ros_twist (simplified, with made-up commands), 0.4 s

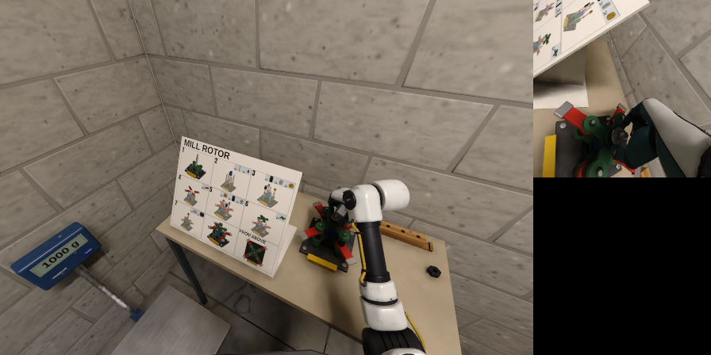R 501 -249 158, 3 -3 -100, 94 33 2, 16, tips 14 24 124, 15 67 126, 7 43 67, -10 42 60, -21 40 54. Base. Camera 77 -7 696, 76 -3 -65, -4 -100 0

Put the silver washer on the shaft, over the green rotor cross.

twist: {linear: {x: 0.000, y: -0.001, z: -0.002}, angular: {x: 0.00, y: 0.00, z: 0.00}}
gripper: {position: 0.001}
thumb: {thumb_x: 0.000, thumb_y: 0.000, thumb_z: 0.000}
index: {index_x: 0.000, index_y: 0.000, index_z: 0.000}
middle: {middle_x: 0.000, middle_y: 0.000, middle_z: 0.000}
ring: {ring_x: 0.000, ring_y: 0.000, ring_z: 0.000}
little: {little_x: 0.000, little_y: 0.000, little_z: 0.000}
cmd_vel: {linear: {x: 0.000, y: 0.000}, angular: {z: 0.000}}
